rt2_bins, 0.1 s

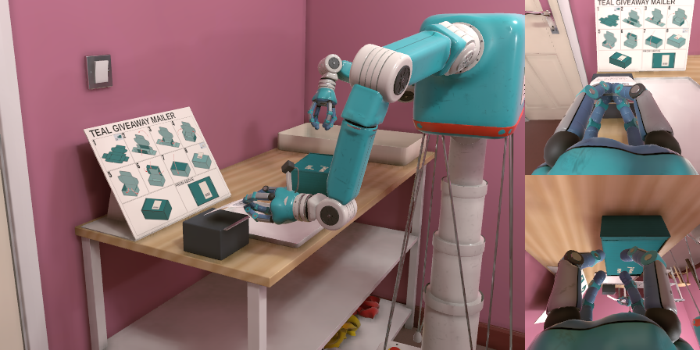R 499 -141 172, -4 43 -90, -76 58 30, 34, tips 0 -23 123, 24 0 123, 0 24 123, -24 0 123. L 383 592 129, 99 -7 -9, 1 -72 70, 0, tips 0 6 122, 6 0 123, 0 -7 123, -7 0 122. Base. Camera -198 1663 535, 44 -86 -27, -89 -45 0

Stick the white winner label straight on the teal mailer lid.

0 128 128 128 128 128 128 185 128 128 128 128 128 128 128 128 128 128 128 128 128 127 131 128 128 128 255 128 128 128 128 128 128 128 128 128 128 128 128 128 128 128
